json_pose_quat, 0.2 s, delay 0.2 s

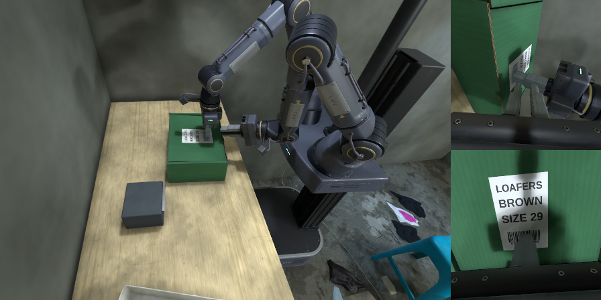R 492 -8 943, 0 0 -100, 2 -100 0, 0. L 433 21 981, 89 -33 -33, 35 0 94, 13. Base. Camera 565 638 1515, -16 -69 -71, -99 12 11
{"right": {"position": [0.492, -0.008, 0.943], "rotation": [0.001, -1.000, -0.010, 0.000], "gripper": 0.000}, "left": {"position": [0.433, 0.021, 0.981], "rotation": [0.497, 0.639, 0.505, 0.301], "gripper": 0.013}, "base": [0.000, 0.000, 0.000]}

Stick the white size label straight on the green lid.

{"right": {"position": [0.489, -0.020, 0.998], "rotation": [0.001, -1.000, -0.010, 0.003], "gripper": 0.040}, "left": {"position": [0.433, 0.021, 1.022], "rotation": [0.499, 0.638, 0.503, 0.301], "gripper": 0.053}}
